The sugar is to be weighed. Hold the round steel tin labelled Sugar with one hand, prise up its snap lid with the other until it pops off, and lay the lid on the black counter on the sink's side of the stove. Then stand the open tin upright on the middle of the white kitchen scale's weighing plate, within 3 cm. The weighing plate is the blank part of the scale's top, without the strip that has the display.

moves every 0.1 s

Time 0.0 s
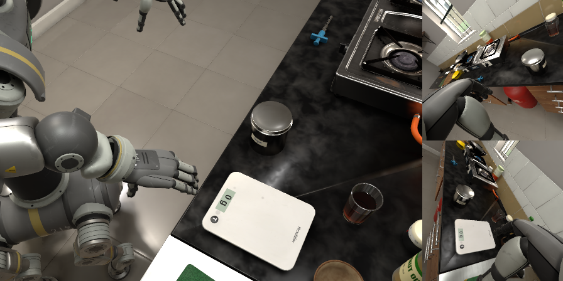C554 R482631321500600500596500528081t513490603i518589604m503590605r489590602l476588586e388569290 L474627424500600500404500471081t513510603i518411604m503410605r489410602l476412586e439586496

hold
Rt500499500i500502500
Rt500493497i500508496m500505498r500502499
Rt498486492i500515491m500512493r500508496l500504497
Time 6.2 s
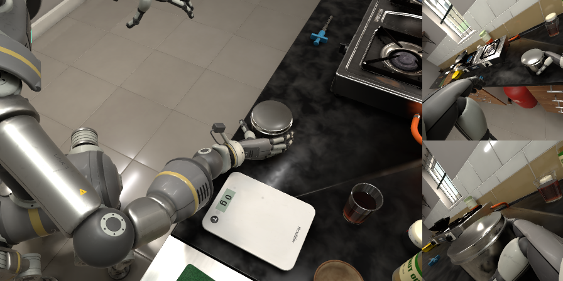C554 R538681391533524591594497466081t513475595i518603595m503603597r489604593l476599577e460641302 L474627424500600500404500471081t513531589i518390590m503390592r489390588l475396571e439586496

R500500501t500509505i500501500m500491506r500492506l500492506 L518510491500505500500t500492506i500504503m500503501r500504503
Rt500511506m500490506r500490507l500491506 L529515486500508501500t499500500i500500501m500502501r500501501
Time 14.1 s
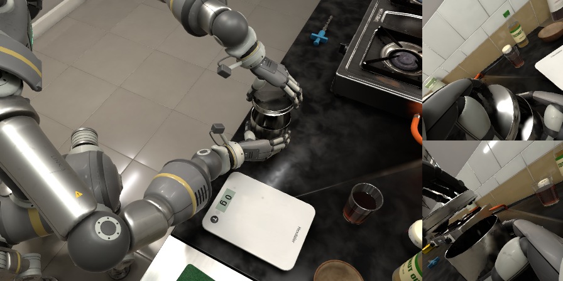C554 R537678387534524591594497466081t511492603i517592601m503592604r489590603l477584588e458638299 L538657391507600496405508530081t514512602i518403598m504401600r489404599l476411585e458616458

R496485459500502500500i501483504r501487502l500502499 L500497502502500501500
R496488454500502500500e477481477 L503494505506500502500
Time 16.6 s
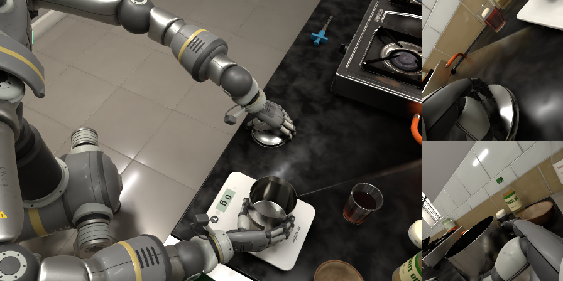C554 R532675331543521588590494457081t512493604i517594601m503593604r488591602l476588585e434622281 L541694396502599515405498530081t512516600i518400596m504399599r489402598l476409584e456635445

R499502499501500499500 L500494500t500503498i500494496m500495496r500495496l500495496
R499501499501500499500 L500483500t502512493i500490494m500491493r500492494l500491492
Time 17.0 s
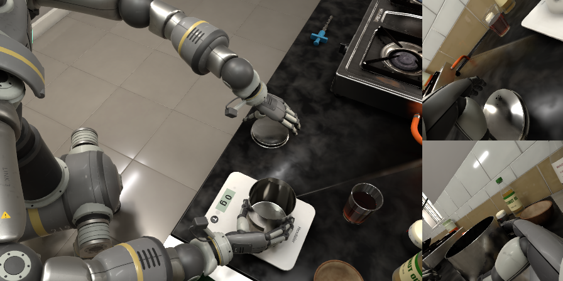C554 R532676330543519588590493457081t512493604i517594601m503593604r489591602l476588585e435623281 L541685396502599515405498530081t513527594i518391590m504391592r489394591l476401577e457632446

R499502500501500499500 L497458498t499503497
R499501500 L492463493l499497496e503478508
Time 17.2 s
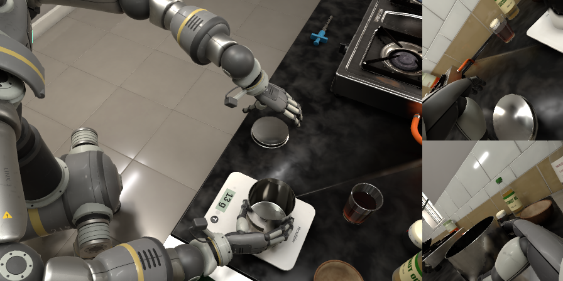C554 R532676331544518588590493457081t512493604i517594601m503593604r489591602l476588585e435623281 L540676396502599515405498530081t512528592i518390590m504392593r489393590l475399575e458627449

R500501499501501499500 L488472490i500501501e502481506
R500502499 L487481488
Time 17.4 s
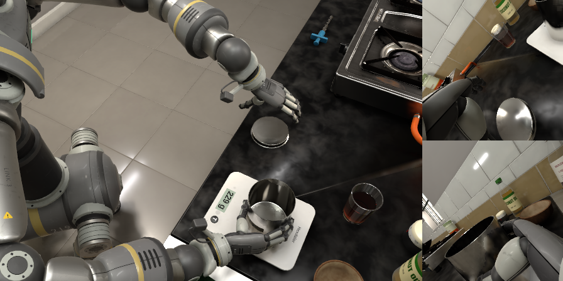C554 R532676330544517588590492456081t512493604i517594601m503593604r489591602l476588585e435624281 L537671393502599515405498530081t512528592i518391590m504392593r489392590l475399575e458623450

L489489490i500502502
Rt498548495i500483504r502483503 L495495495i500502502
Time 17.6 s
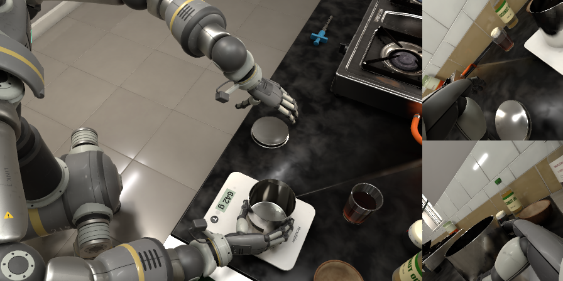C554 R532676330544517588590492456081t513493604i517594601m503593604r489591602l476588585e435624281 L535669391502599515405498530081t512528592i518392591m504392593r489392590l475399575e458621450

R499501500
L500500500
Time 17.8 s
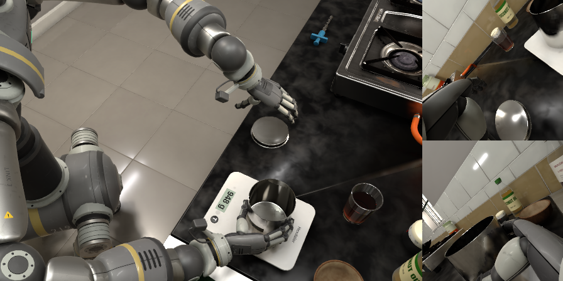C554 R532676330544518588590493456081t513493604i517594601m503593604r489591602l476588585e435624281 L535669391502599515405498530081t512528592i518393592m504392593r489392590l475399575e458621450

hold
Rt497525502i500492503m501490502r501492502
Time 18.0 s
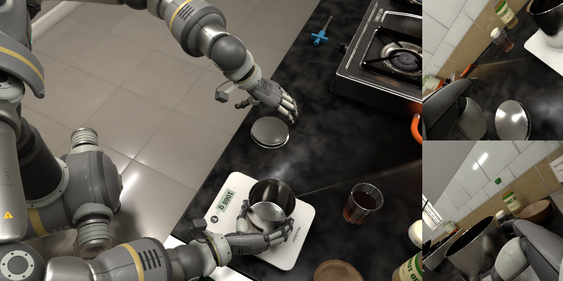C554 R532676330544518588590493456081t513493604i517594601m503593604r489591602l476588585e435624281 L535669391502599515405498530081t512528592i518393592m504392593r489392590l475399575e458621450

Rt499500500i500500501m500500501r499500500
R500501500t500499500i500501500m500501500r500501500l500501500
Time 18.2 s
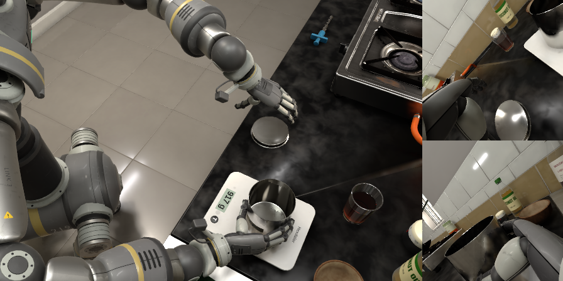C554 R532677330544518588590493456081t514492603i517596600m503594604r488592602l476588585e435624281 L535669391502599515405498530081t512528592i518393593m504392593r489392590l475399575e458621450

Ri500500499m500500499r500501500l500501499
Rt499500500i500500499m500500499r500501499l500501499
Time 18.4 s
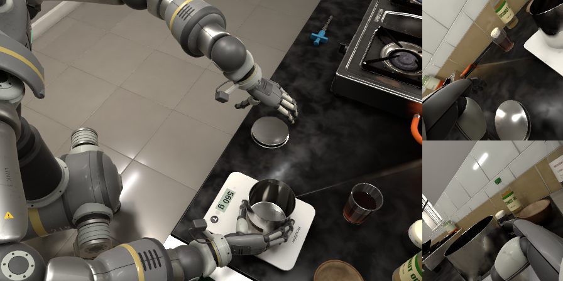C554 R532677330544518588590492456081t514491603i517596600m503595604r489593602l476588585e435624281 L535669391502599515405498530081t512528592i518393593m504392593r489392590l475399575e458621451

Ri500501499m500501499r500501499l500502499
Rt500496499i500505497m500505497r500504497l500505496
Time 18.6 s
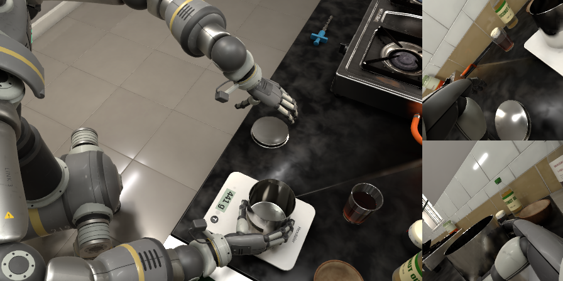C554 R532677330544518588590492456081t513490603i517597599m503595603r489594601l476591584e435624281 L535669391502599515405498530081t512528592i518393593m504392593r489392590l475399575e458621451

Rt500490496i500509494m500508494r501507495l500508494
Rt499487493i500512491m500509493r501509493l499510491
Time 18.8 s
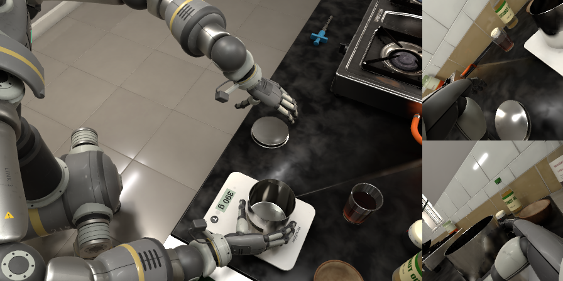C554 R532677330544518588590492456081t513484601i517603595m503601599r489598598l476595581e435624281 L535669391502599515405498530081t512528592i518393593m504392593r489392590l475399575e458621451

Rt501486491m501509492r501510492l498511489
Rt498488491m501509493r500511492
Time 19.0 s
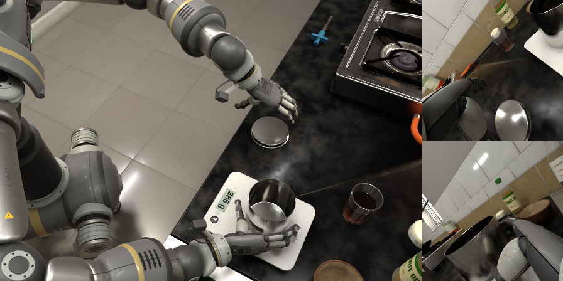C554 R532677330544518588590492456081t513475596i517609590m503606594r490605593l475602574e435624281 L535669391502599515405498530081t512528592i518393593m504392593r489392590l475399575e458621451

Rt500492493r500508494l499504495
Rt500495495l499503496
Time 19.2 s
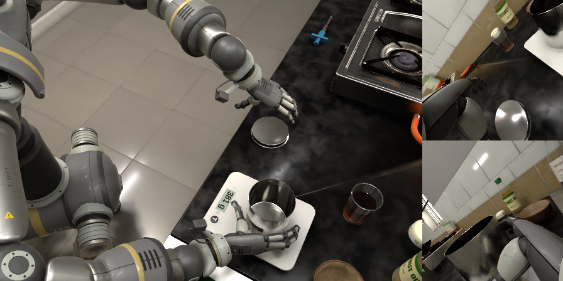C554 R532677330544518588590492456081t512470591i517610590m504611591r489610589l474603573e435624281 L535669391502599515405498530081t512528592i518393593m504392593r489392590l475399575e458621451

hold
R498499495
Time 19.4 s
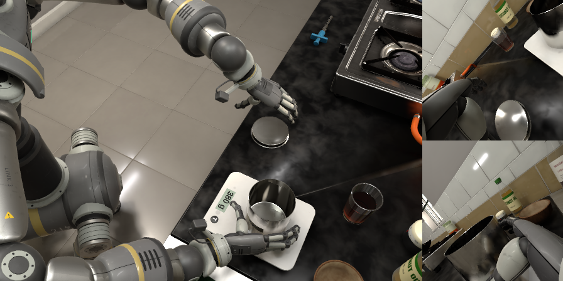C554 R532677330544517588590492456081t513469590i517610590m504611591r489611588l474604572e435624281 L535669391502599515405498530081t512528592i518393593m504392593r489392590l475399575e458621451

R494496485t500500499
R491494475
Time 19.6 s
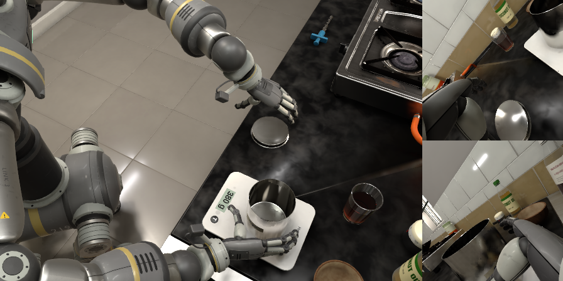C554 R530676326544518588590492456081t513469589i517610590m504611591r489611588l474604571e434623281 L535669391502599515405498530081t512528592i518393593m504392593r489392590l475399575e458621451

R489491470
R488491472
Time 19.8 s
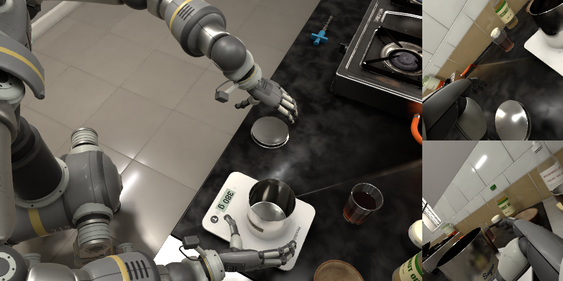C554 R528674320545518588590492456081t513469589i517610590m504611591r489611588l474604571e431620280 L535669391502599515405498530081t512528592i518393593m504392593r489392590l475399575e458621451

R489492476
R492494484
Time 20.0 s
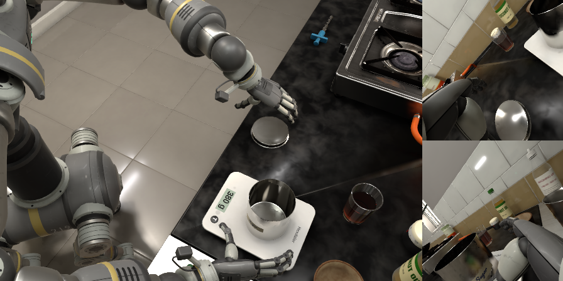C554 R525672315545518588590492456081t513469589i517610590m504611591r489611588l474604571e429617279 L535669391502599515405498530081t512528592i518393593m504392593r489392590l475399575e458621451

hold
hold
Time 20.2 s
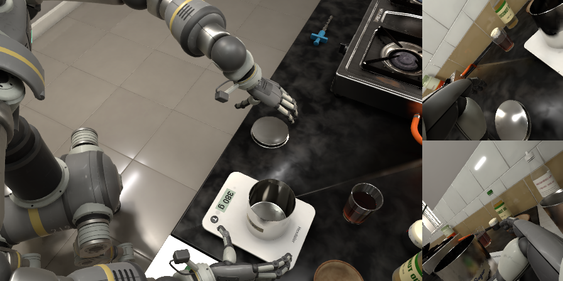C554 R525672314544518588590492456081t513469589i517610590m504611591r489611588l474604571e428616278 L535669391502599515405498530081t512528592i518393593m504392593r489392590l475399575e458621451

R500500500
hold
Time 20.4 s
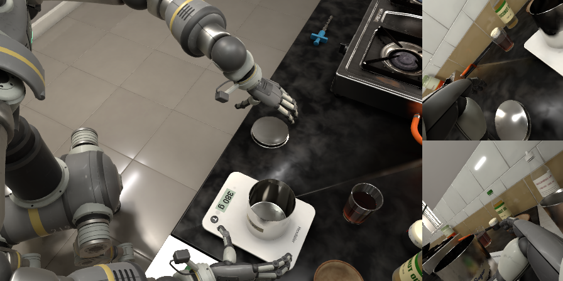C554 R525672314544518588590492456081t513469589i517610590m504611591r489611588l474604571e428616278 L535669391502599515405498530081t512528592i518393593m504392593r489392590l475399575e458621450

hold
hold
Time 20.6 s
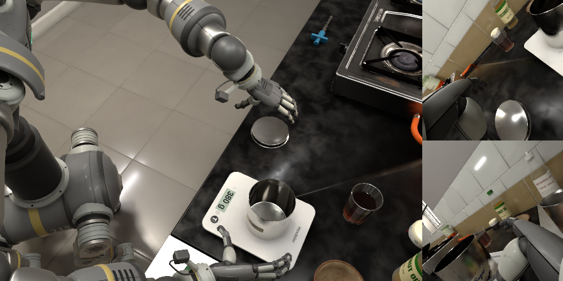C554 R525672314544518588590492456081t513469589i517610590m504611591r489611588l474604571e428616278 L535669391502599515405498530081t512528592i518393593m504392593r489392590l475399575e458621450

hold
hold
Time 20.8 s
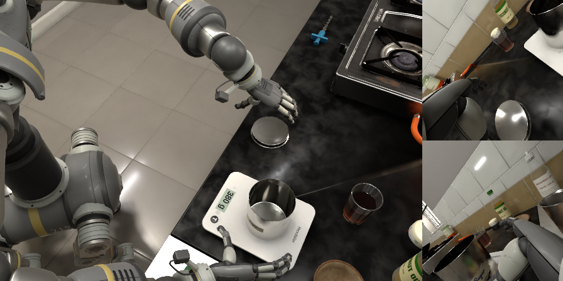C554 R525672314544518588590492456081t513469589i517610590m504611591r489611588l474604571e428616278 L535669391502599515405498530081t512528592i518393593m504392593r489392590l475399575e458621450

done
